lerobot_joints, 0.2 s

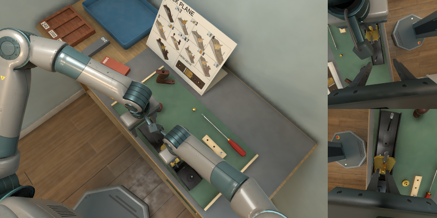R joints 117 33 -117 120 -75 70 5, 509 -146 64, 0 -1 -100, 96 -28 0, 22. L joints 125 16 -111 105 -59 74 -27, 518 10 167, 0 0 -100, -96 27 0, 80. Torso joints 619. Base. Camera 324 -221 1012, 32 23 -92, 57 -82 0
{"right_j1.pos": 117.2, "right_j2.pos": 33.2, "right_j3.pos": -116.8, "right_j4.pos": 119.8, "right_j5.pos": -75.3, "right_j6.pos": 70.4, "right_j7.pos": 4.7, "right_grip.pos": 18, "left_j1.pos": 124.9, "left_j2.pos": 15.7, "left_j3.pos": -110.5, "left_j4.pos": 105.0, "left_j5.pos": -59.1, "left_j6.pos": 73.7, "left_j7.pos": -27.0, "left_grip.pos": 62, "t1.pos": 619.2, "forward.pos": 0.0, "left.pos": 0.0, "turn_left.pos": 0.0}

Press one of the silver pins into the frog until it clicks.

{"right_j1.pos": 116.9, "right_j2.pos": 33.4, "right_j3.pos": -117.0, "right_j4.pos": 120.0, "right_j5.pos": -75.9, "right_j6.pos": 70.1, "right_j7.pos": 4.9, "right_grip.pos": 18, "left_j1.pos": 124.9, "left_j2.pos": 15.7, "left_j3.pos": -110.5, "left_j4.pos": 105.0, "left_j5.pos": -59.1, "left_j6.pos": 73.7, "left_j7.pos": -27.0, "left_grip.pos": 62, "t1.pos": 619.2, "forward.pos": 0.0, "left.pos": 0.0, "turn_left.pos": 0.0}
